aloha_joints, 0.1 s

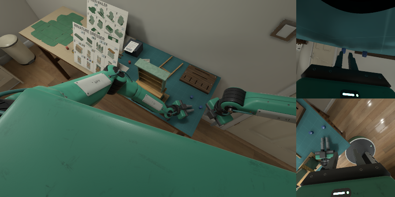R joints 78 47 -114 121 -116 67 -48, 425 -198 209, 1 0 -100, -77 -64 -1, 50. L joints 52 5 -124 64 -60 -30 -42, 545 -134 28, 53 -74 -43, 82 58 1, 18. Torso joints 842. Base. Camera 117 19 851, 44 15 -89, 32 -95 0
[0.913, 0.094, -2.158, 1.113, -1.052, -0.518, -0.730, 0.16, 1.363, 0.813, -1.996, 2.107, -2.033, 1.164, -0.845, 0.45, 0.842, 0.000, 0.000, 0.000]

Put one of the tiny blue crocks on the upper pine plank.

[0.908, 0.074, -2.154, 1.085, -1.055, -0.506, -0.722, 0.36, 1.363, 0.814, -1.997, 2.107, -2.033, 1.163, -0.846, 0.45, 0.842, 0.000, 0.000, 0.000]
